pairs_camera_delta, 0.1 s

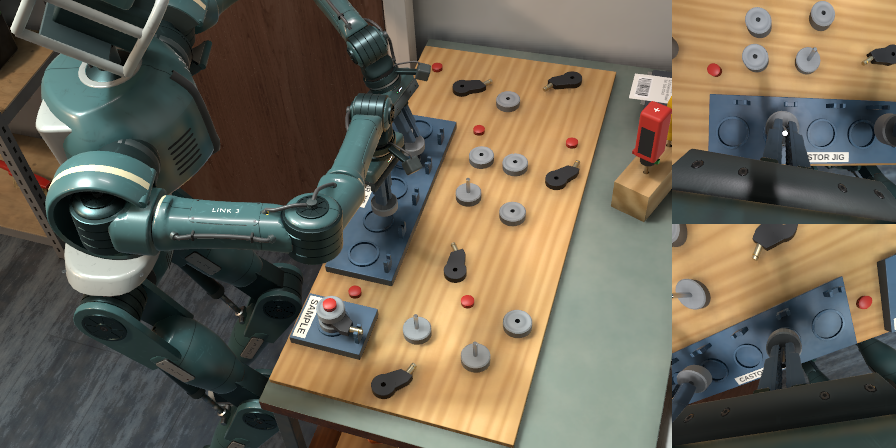R 88 -52 1726, 13 65 75, -52 69 -51, 7. L 147 -176 1828, 43 72 55, -51 69 -51, 7. Base. Camera 1390, -12 -65 -75

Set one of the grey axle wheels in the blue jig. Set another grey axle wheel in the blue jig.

R: position x=+3 y=+4 z=+7 rotation rx=+0.2 ry=+0.1 rz=-0.2 grip=-7 | L: position x=+0 y=-1 z=-1 rotation rx=+0.0 ry=+0.0 rz=+0.0 grip=-6 | base forward=+0 left=+0 turn_left=+0.0
